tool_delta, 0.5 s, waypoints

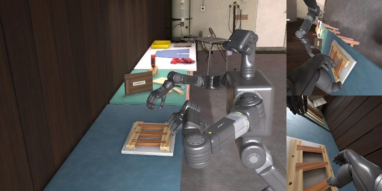R 52 668 1632, -27 96 -3, -74 -23 -63, 51, tips 15 13 125, 21 80 125, 4 80 125, -12 81 122, -28 83 110. L 123 673 1319, -56 82 13, -26 -2 -97, 52, tips 15 -14 124, 21 -81 126, 4 -80 125, -13 -81 121, -27 -82 110. Base. Camera 842, -1 34 94, 100 4 0

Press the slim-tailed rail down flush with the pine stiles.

R497496495500500500500t500500500i500500500m500499500l500499500 L500505496500501500501t500500500i500500500m500500500r500500500l500500500 B500500500
